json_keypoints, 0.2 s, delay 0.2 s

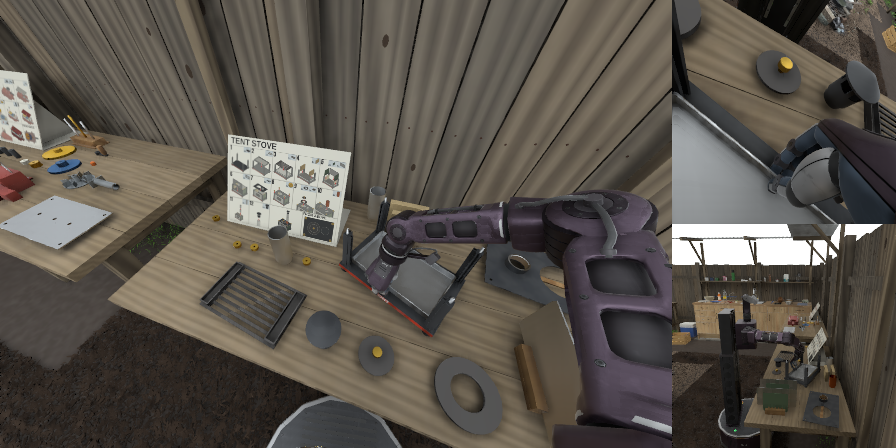R 446 -83 763, 28 -20 -94, -74 57 -35, 0, tips 13 34 104, 20 43 104, 5 45 105, -9 36 47, -18 35 43. Base. Head 8 46. Camera 132 9 1308, 69 9 -72, 13 -99 0
{"arm": {"points": [412.0, -58.8, 875.9, 453.1, -89.1, 766.8, 438.3, -77.7, 759.9], "thumb": [13.0, 33.5, 104.2], "index": [19.9, 43.5, 104.5], "middle": [5.1, 45.1, 104.6], "ring": [-8.7, 35.8, 47.1], "little": [-18.4, 34.9, 42.7]}, "base": [0.0, 0.0, 0.000], "head": [0.132, 0.797]}

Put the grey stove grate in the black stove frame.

{"arm": {"points": [411.4, -58.4, 874.3, 455.8, -91.9, 767.0, 435.0, -75.9, 757.1], "thumb": [13.0, 27.8, 103.7], "index": [20.2, 49.2, 104.6], "middle": [5.2, 51.1, 104.6], "ring": [-9.0, 35.2, 47.0], "little": [-18.0, 34.4, 43.0]}, "base": [0.1, 0.1, 0.000]}
